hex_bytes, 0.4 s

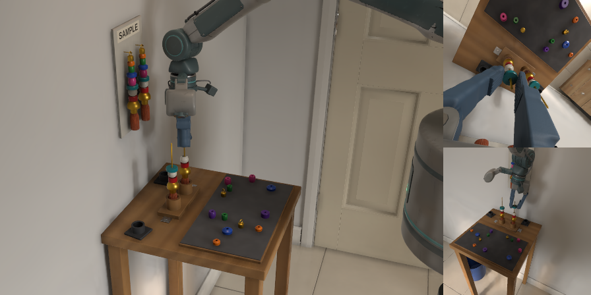R -89 642 1290, 0 99 -14, 2 -14 -99, 26. Base. Camera 1609, 0 45 89, 100 -1 0

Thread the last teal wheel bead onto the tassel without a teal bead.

7FC7D4969800800800C0D800800800
